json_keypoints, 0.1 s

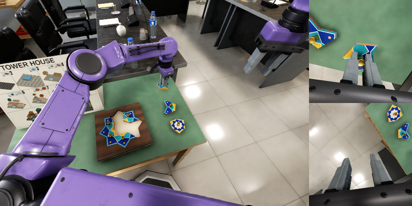R 480 -246 331, 0 0 -100, 0 100 0, 40. L 621 49 85, 0 0 -100, 84 55 0, 15. Base. Camera 122 12 574, 58 10 -81, 18 -98 0
{"right": {"points": [480.3, -246.9, 450.7, 480.2, -276.3, 330.6, 480.1, -216.6, 330.8]}, "left": {"points": [620.8, 48.5, 204.8, 635.3, 58.1, 84.8, 606.2, 39.2, 84.8]}, "base": [0.0, 0.0, 0.000]}

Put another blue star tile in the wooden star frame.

{"right": {"points": [480.1, -246.4, 450.9, 480.0, -275.9, 330.8, 479.9, -216.2, 331.0]}, "left": {"points": [590.9, 78.3, 205.2, 598.8, 84.4, 85.2, 582.7, 72.6, 85.2]}, "base": [0.2, 0.0, -0.001]}
